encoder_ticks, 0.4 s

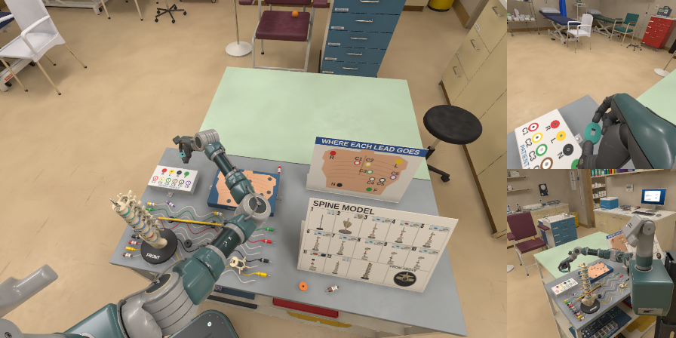R joints 42 62 -29 76 86 -57 17, 628 -391 118, 10 50 -86, 98 -18 1, 19, tips 17 23 107, 17 69 108, 6 44 64, -10 42 57, -22 42 52. Torso joints 645. Base. Camera -128 -298 969, 50 -29 -82, -56 -83 -5
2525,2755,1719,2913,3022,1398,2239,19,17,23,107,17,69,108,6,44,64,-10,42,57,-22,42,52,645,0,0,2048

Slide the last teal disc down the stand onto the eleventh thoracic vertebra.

2677,2661,1703,2898,3105,1178,2072,4,17,30,105,18,60,104,6,45,63,-10,43,57,-22,42,51,645,0,0,2048
